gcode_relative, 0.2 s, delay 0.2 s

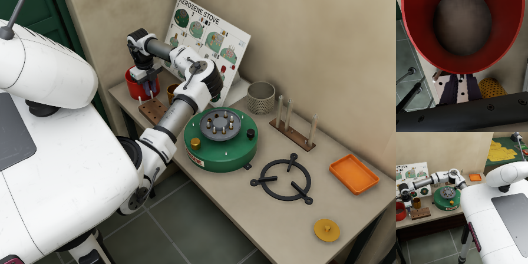R 550 487 861, 0 0 -100, 99 14 0, 17. Base. Camera 152 -546 1773, 34 59 -73, 82 -56 -8

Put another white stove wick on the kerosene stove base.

G91 G1 X0.0 Y0.0 Z0.0 A0.0 B0.0 C0.0 S14.6
